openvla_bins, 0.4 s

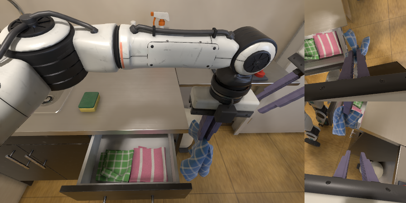R 325 8 423, -50 55 67, -18 -82 54, 28. L 152 99 413, 0 70 71, 100 5 -5, 9. Base. Head 0 46. Camera 1371, 0 -70 -72

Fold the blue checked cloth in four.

128 128 128 128 128 128 56 128 128 128 128 128 128 12 128 128 128 128 128
